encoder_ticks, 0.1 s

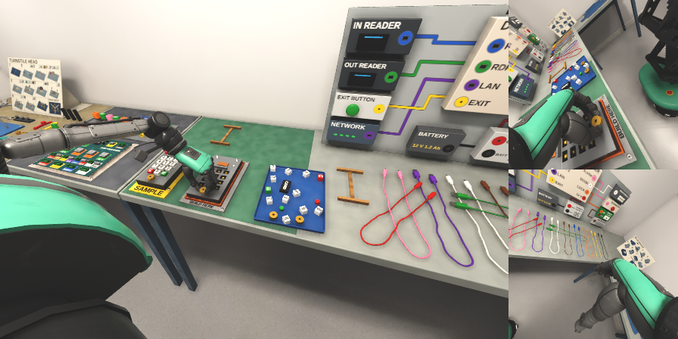R joints 118 106 -67 134 -89 103 -137, 288 -398 363, -1 1 -100, 94 -34 -1, 96, tips 15 -12 123, 21 106 124, 4 106 125, -13 107 122, -28 104 102. L joints 47 88 -62 88 128 -66 -87, 389 438 52, -1 0 -100, -31 95 0, 15, tips 16 -31 124, 24 -62 125, 6 -62 125, -10 -41 60, -22 -40 55. Torso joints 320. Base. Camera 96 47 505, 64 43 -64, 54 -84 -3
3393,3256,1283,3569,1037,3221,491,96,15,-12,123,21,106,124,4,106,125,-13,107,122,-28,104,102,2587,3050,1348,3050,3508,1294,1064,15,16,-31,124,24,-62,125,6,-62,125,-10,-41,60,-22,-40,55,320,0,0,2048

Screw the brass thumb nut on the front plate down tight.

3392,3257,1281,3570,1035,3220,491,96,15,-12,123,21,106,124,4,106,125,-13,107,122,-28,104,102,2680,2920,1328,2916,3417,1037,832,1,16,-51,118,22,-51,122,6,-53,121,-10,-41,60,-22,-40,54,321,0,0,2048
